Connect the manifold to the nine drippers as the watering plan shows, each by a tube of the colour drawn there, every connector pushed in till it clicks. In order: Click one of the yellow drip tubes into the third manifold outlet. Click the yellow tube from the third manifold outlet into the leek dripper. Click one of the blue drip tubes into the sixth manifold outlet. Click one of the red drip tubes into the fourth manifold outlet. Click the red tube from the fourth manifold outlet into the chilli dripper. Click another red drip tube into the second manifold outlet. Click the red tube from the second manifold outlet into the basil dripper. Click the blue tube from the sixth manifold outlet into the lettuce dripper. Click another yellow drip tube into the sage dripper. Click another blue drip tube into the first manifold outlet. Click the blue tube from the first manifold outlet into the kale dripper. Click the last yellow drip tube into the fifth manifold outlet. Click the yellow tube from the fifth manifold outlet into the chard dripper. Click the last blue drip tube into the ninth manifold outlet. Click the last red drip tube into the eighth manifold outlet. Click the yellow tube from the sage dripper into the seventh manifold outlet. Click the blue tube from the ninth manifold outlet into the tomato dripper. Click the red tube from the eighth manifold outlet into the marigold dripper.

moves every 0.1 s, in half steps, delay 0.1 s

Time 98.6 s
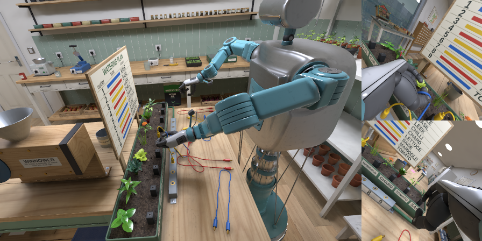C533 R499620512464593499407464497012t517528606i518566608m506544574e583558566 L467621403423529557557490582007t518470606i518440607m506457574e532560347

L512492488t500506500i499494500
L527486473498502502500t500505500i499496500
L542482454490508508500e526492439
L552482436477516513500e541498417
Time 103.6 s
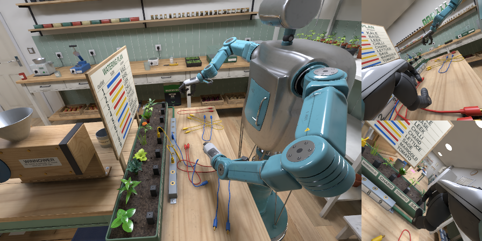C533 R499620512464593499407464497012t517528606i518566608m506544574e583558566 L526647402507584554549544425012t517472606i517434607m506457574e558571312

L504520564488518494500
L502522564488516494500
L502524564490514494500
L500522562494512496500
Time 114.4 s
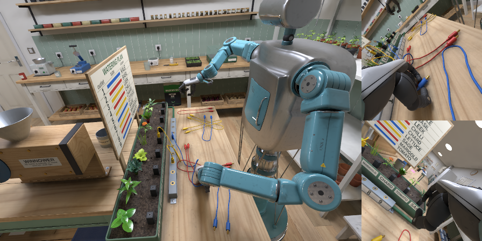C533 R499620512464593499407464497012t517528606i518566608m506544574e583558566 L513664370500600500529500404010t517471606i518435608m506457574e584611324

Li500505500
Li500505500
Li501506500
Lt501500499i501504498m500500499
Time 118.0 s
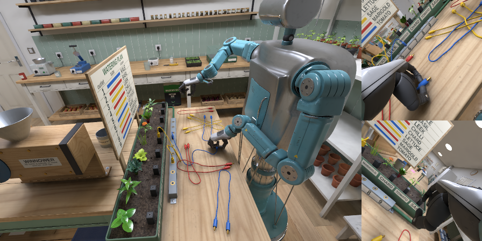C533 R499620512464593499407464497012t517528606i518566608m506544574e583558566 L538664427500600501598500482003t517466606i519441609m506456563e596630358

Lt500507500i499493499m500501503
Lt500507501i499493499m500500506
Lt500503501i498496500m500500508
Lt500499500i499499500m500500506
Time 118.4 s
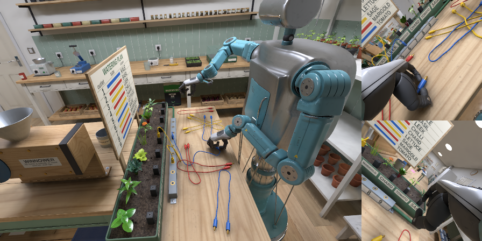C533 R499620512464593499407464497012t517528606i518566608m506544574e583558566 L538663427500600501598500482013t517474606i518434607m506456567e596630358

L500496500m500500505
L500486500t500499500e488500500
L498472500m500500502e486500503
L498464500e488500508
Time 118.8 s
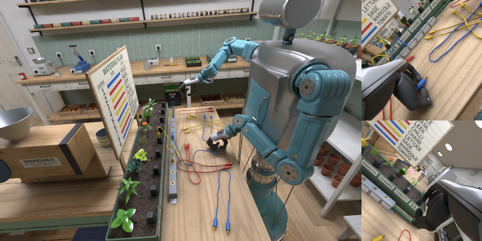C533 R499620512464593499407464497012t517528606i518566608m506544574e583558566 L538662427500600501598500482012t517472606i517434608m506456573e595630358

L500472500
hold
hold
hold
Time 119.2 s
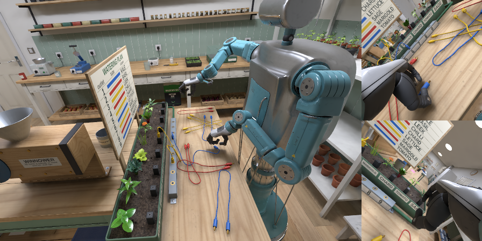C533 R499619512464593499407464497012t517528606i518566608m506544574e583558566 L538657427500600501598500482012t517472606i517434608m506457574e594630359

hold
hold
hold
Le480494491
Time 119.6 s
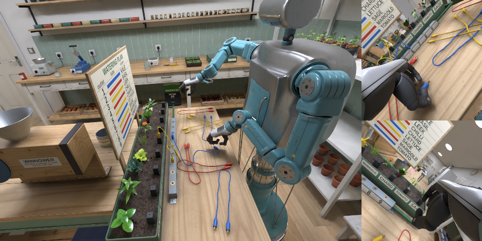C533 R499620512464593499407464497012t517528606i518566608m506544574e583558566 L538657427500600501598500482012t517472606i517434608m506457574e594630359

L500500502e447484474
Le421474463
Le415468465
L500500498e417462471
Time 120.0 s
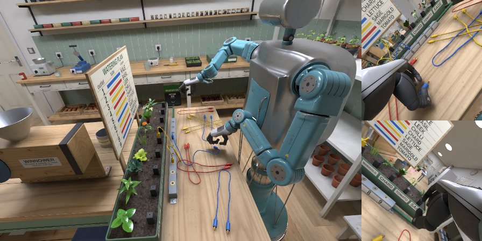C533 R499620512464593499407464497012t517528606i518566608m506544574e583558566 L538657427499600501598501482012t517472606i517434608m506457574e584627354

Le419456477
Le421452483
Le422450489
Le424446495
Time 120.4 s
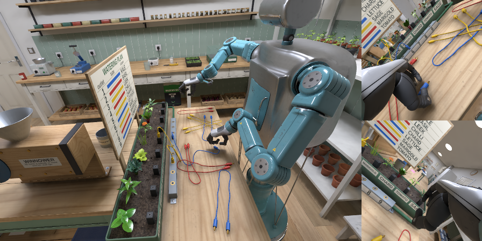C533 R499620512464593499407464497012t517528606i518566608m506544574e583558566 L538657427499600501598501482012t517472606i517434608m506457574e567618349

Le426442501
L500500500e430438509
Le433436515
Le437434522
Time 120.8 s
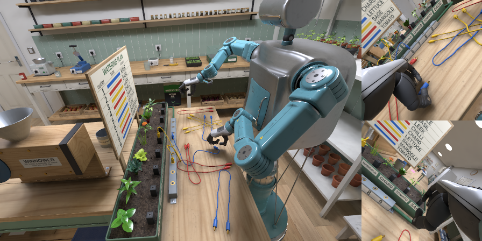C533 R499619512464593499407464497012t517528606i518566608m506544574e583558566 L538657427499600502598501482012t517472606i517434608m506457574e551606349

Le439430528
Le445426536
L500498500498500498500e450424542
Le454424548
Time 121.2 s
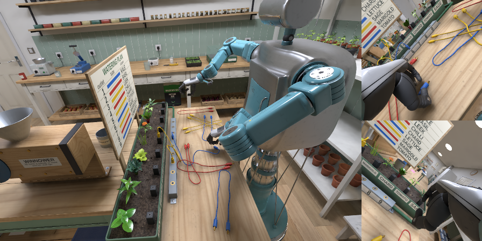C533 R499619512464593499407464497012t517528606i518566608m506544574e583558566 L538657427499600502598501482012t517472606i517434608m506457574e538591355

Le460422555
L500500500e468422561
Le475420567
L498494500e484428559
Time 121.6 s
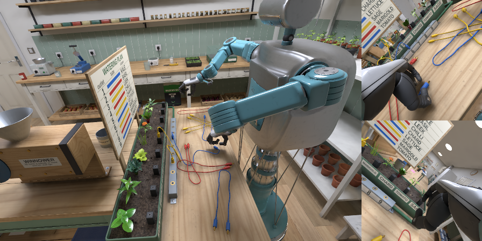C533 R499620512464593499407464497012t517528606i518566608m506544574e583558566 L538657427500600501598500481012t517472606i517434608m506457574e530575366

L492476500
L486456495500500500500e497470476
L472436487500500504500e500484434
L455424474502502506500e510490404
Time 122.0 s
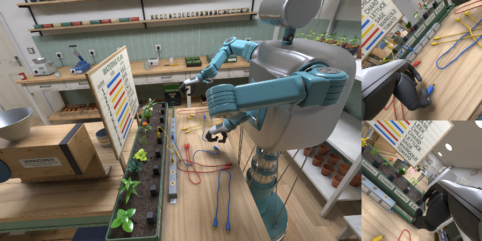C533 R499620512464593499407464497012t517528606i518566608m506544574e583558566 L535650426500600501598501482012t517472606i517434608m506457574e527563371

L438422458502502510500e516476391
L428424441503502514500
L429432427503502516500
L431442415503502516500
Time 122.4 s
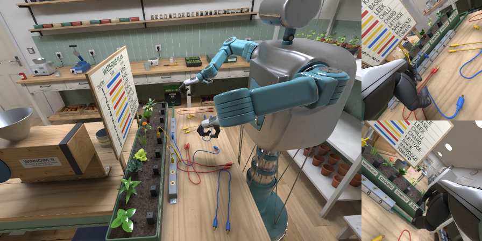C533 R499620512464593499407464497012t517528606i518566608m506544574e583558566 L522634416491600503598509480012t517472606i517434608m506457574e531557350

L433454407503504516500e567476380
L440462402503504518500e587510371
L446468392503502520500e603522378
L454474386503502520500e616522388
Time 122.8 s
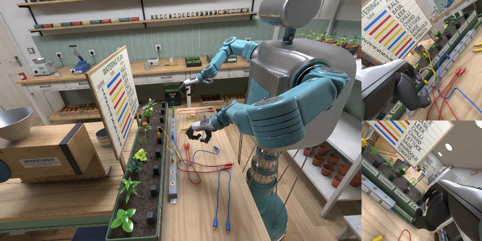C533 R499620512464593499407464497012t517528606i518566608m506544574e583558566 L508624396479598506595522478012t517472606i517434608m506457574e544552324

L462480382503504520500e622516409
L471486379505504520500e627516425
L483490375505502518500e632520439
L497496378503502516500
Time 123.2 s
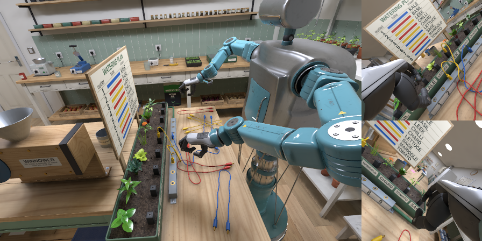C533 R499620512464593499407464497012t517528606i518566608m506544574e583558566 L499620371465593510590536477012t517472606i517434608m506457574e570556304

L510498390501502514500
L519504411502500510500
L524506439
L523506465502500502500
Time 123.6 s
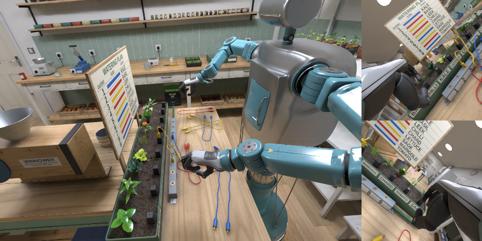C533 R499620512464593499407464497012t517528606i518566608m506544574e583558566 L502620349457590511586544476012t517472606i517434608m506457574e594559297

L513502484
hold
hold
L478498497t500502500i500498500
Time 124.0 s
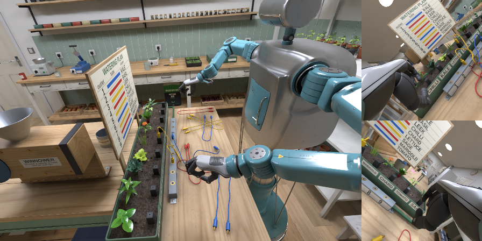C533 R499620512464593499407464497012t517528606i518566608m506544574e583558566 L504620346456589512586545476012t517472606i517434608m506457574e600559296

L456496496t499508500i499493500
L430500505500504498500t498512501i498488501
L417506521504508496500t497516509i498485509
L446516556508518490500t499512510i499491509
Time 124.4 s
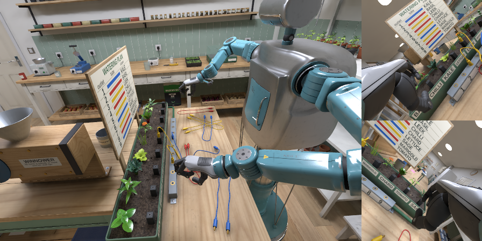C533 R499619512464593499407464497012t517528606i518566608m506544574e583558566 L493620347458590513586544475026t516481608i516424609m506457574e592559297

L497530590511526486500i500493507
L544534600511528486500
L575534593510524488500t499501501e490510504
L591534585510520490500t500501500
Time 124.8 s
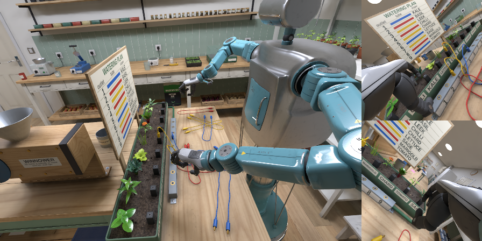C533 R499620512464593499407464497012t517528606i518566608m506544574e583558566 L495626365469592526584539463040t515491617i515414618m506457574e579560300

L595536580508518490500
L601538574506516490500
L603538570506514492500
L606542564506512494500
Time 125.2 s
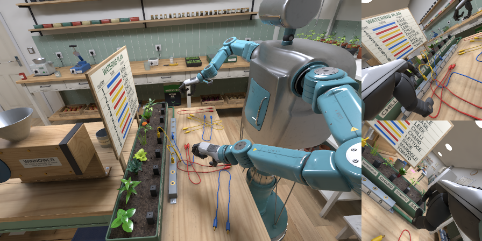C533 R499620512464593499407464497012t517528606i518566608m506544574e583558566 L516634382479592534582535454041t515492617i515414618m506457574e580564300

L604544560506510494500e504540506
L596546554504508496500e498540508
L584546545502508496500
L563542530
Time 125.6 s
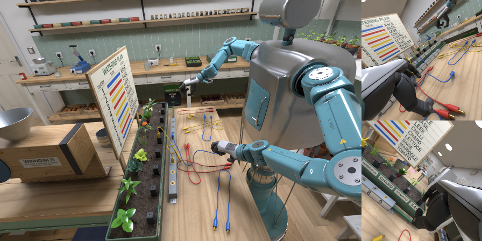C533 R499619512464593499407464497012t517528606i518566608m506544574e583558566 L538644395485591539580535450041t515492617i515414618m506457574e581573302

L539534516502502498500
L518520507
L506508502500502500500
hold
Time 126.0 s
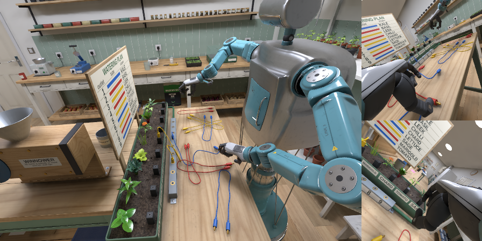C533 R499620512464593499407464497012t517528606i518566608m506544574e583558566 L545649398486591540579534450041t515492617i515414618m506457574e581580303

hold
L498518502
L498536504
L500538502
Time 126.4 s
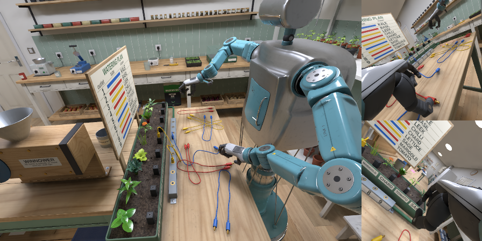C533 R499620512464593499407464497012t517528606i518566608m506544574e583558566 L545652398487591540579534449041t515492617i515414618m506457574e581580304

L500528500
L500518500
L498510502
L498504510
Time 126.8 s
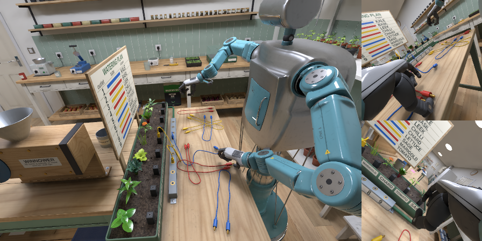C533 R499620512464593499407464497012t517528606i518566608m506544574e583558566 L545657399487591540579534449041t515492617i515414618m506457574e580584306

L495502520e478508511
L493500524
L491500524
L491500520
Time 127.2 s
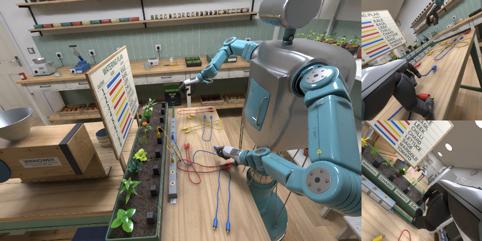C533 R499620512464593499407464497012t517528606i518566608m506544574e583558566 L544658403487591540579534449041t515492617i515414618m506457574e577586308

L491500516
L489500514t500499501
L489500514
L487500514
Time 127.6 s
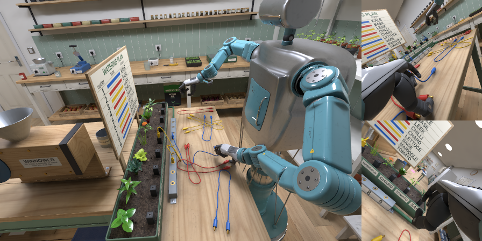C533 R499620512464593499407464497012t517528606i518566608m506544574e583558566 L542658406487591540579534449041t515492617i515414618m506457574e573588310

L485500513
hold
L496498502
L502488498
